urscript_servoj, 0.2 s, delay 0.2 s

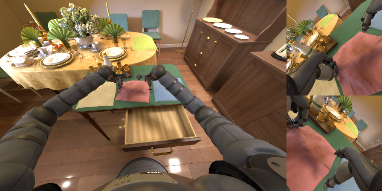R joints 47 20 -43 92 25 -82 34, 630 -99 858, 2 0 -100, 99 15 1, 96, tips 15 -10 124, 21 104 125, 4 105 125, -13 105 122, -28 103 103. L joints 62 29 -64 88 40 -73 44, 642 107 859, 0 1 -100, -99 16 0, 0, tips 19 -44 123, 22 -57 124, 6 -45 125, -10 -43 56, -22 -42 51. Torso joints 642. Base. Head -6 50. Camera 127 -8 1349, 64 -7 -77, -11 -99 0
servoj([0.8284, 0.3495, -0.7544, 1.6029, 0.4390, -1.4377, 0.5855]) # right
rq_move(0) # right
set_thumb([0.015, -0.010, 0.124]) # right
set_index([0.021, 0.104, 0.125]) # right
set_middle([0.004, 0.105, 0.125]) # right
set_ring([-0.013, 0.105, 0.122]) # right
set_little([-0.028, 0.103, 0.103]) # right
servoj([1.0783, 0.4981, -1.1108, 1.5376, 0.6911, -1.2721, 0.7624]) # left
rq_move(255) # left
set_thumb([0.019, -0.044, 0.123]) # left
set_index([0.022, -0.057, 0.124]) # left
set_middle([0.006, -0.045, 0.125]) # left
set_ring([-0.010, -0.043, 0.056]) # left
set_little([-0.022, -0.042, 0.051]) # left
set_torso([0.642])
set_base([0.000, 0.000, 0.0000])
set_head([-0.1054, 0.8710])

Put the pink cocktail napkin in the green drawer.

servoj([0.8199, 0.3433, -0.7599, 1.5927, 0.4238, -1.4266, 0.5957]) # right
rq_move(62) # right
set_thumb([0.015, 0.008, 0.124]) # right
set_index([0.021, 0.090, 0.125]) # right
set_middle([0.004, 0.092, 0.125]) # right
set_ring([-0.013, 0.088, 0.121]) # right
set_little([-0.028, 0.090, 0.109]) # right
set_thumb([0.019, -0.067, 0.111]) # left
set_index([0.021, -0.048, 0.121]) # left
set_middle([0.004, -0.034, 0.117]) # left
set_little([-0.021, -0.041, 0.051]) # left
set_base([0.000, 0.000, 0.0002])
set_head([-0.1067, 0.8714])
